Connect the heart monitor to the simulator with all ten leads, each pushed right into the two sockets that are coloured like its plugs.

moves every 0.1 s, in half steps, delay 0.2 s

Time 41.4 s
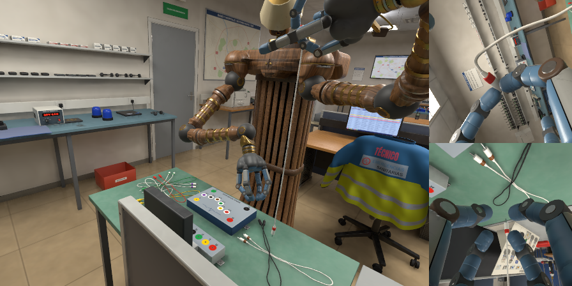C518 R548621449512581443581459459037t500471679i528500679m500528679r472500679e466587560 L548475400446521582548587509005t500512662i614500677m500487663r385500677e636514417

hold
hold
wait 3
R517506493500510500500t500498500i502500500m500502500r498500500
R534514484500522500500
R546520477500528500500i502500500r498500500e561514455
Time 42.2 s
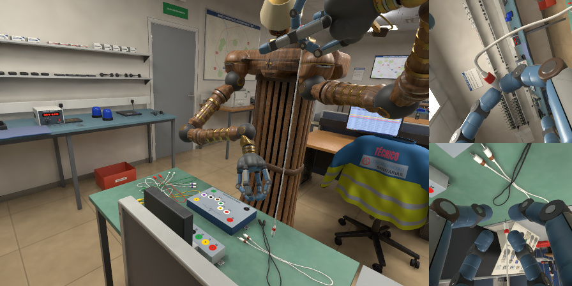C518 R549621448510581442580459456038t500471679i529500679m500529679r471500679e468588559 L548475400446521582548587509005t500512662i614500677m500487663r385500677e636514417

R550520475498530499500e565510451
R552522476497532501500
R548520474497532501500
R543518467499530502500
R535516460500530500500
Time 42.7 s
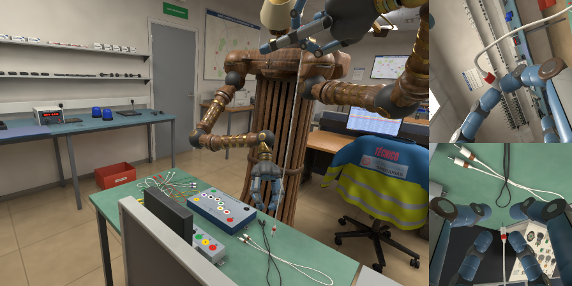C518 R561627441494581442565459436041t500470679i531500679m500530679r469500679e486591546 L548475400446521582548587509005t500512662i614500677m500487663r385500677e636514417

R518510458498528499500
R503504461497524501500
R497500476497514501500
hold
hold
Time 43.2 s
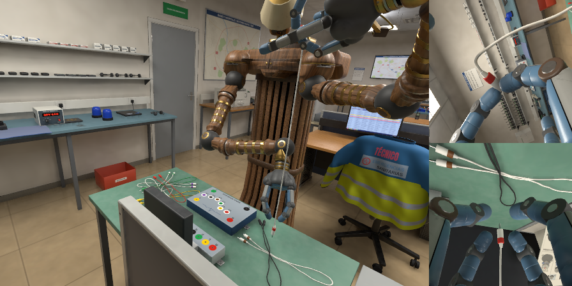C518 R565631430481581445549459423041t500470679i531500679m500530679r469500679e500589536 L548475400446521582548587509005t500512662i614500677m500487663r385500677e636514417

hold
hold
R501498503
hold
hold
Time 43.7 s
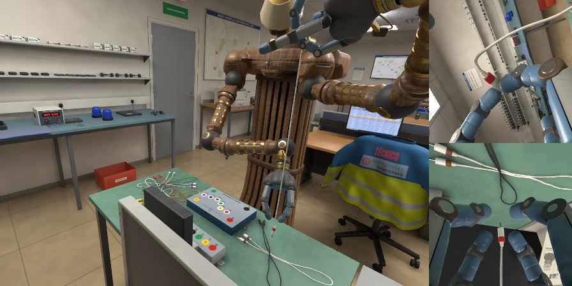C518 R565630430481581444549458423041t500470679i531500679m500530679r469500679e500589536 L548475400446521582548587509005t500512662i614500677m500487663r385500677e636514417

hold
Li501500500m500510492
hold
R497498489
R490498467501500503500
R484496450500500504500e508466464
R480496441500500504500
R481498447t500505500i495500500m500495500r505500500
